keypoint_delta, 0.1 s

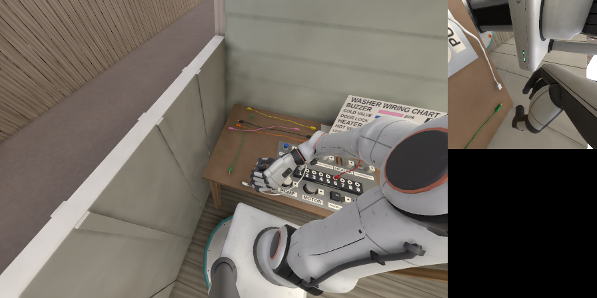R 133 626 290, -65 61 44, -40 22 -89, 21, tips 24 37 155, 24 96 157, 9 62 105, -14 57 94, -30 56 85. Base. Head 22 56. Camera 751, 0 83 55, 100 0 0

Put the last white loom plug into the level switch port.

R491535502490513475488499464t500500500i500500500m500500500r500500500l501500500 B500500500
